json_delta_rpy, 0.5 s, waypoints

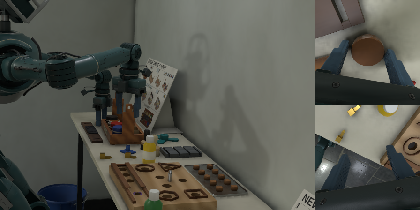R 430 -335 187, 1 1 -100, 67 -74 -1, 62. L 443 216 14, -1 0 -100, 52 86 0, 61. Base. Camera 28 -1975 574, 29 93 -21, 96 -29 5

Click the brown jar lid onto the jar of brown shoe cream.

{"right": {"position": {"x": -0.1, "y": 0.0, "z": 0.0}}, "left": {"position": {"x": 0.0, "y": -0.1, "z": 5.3}, "grip": 0.36}}
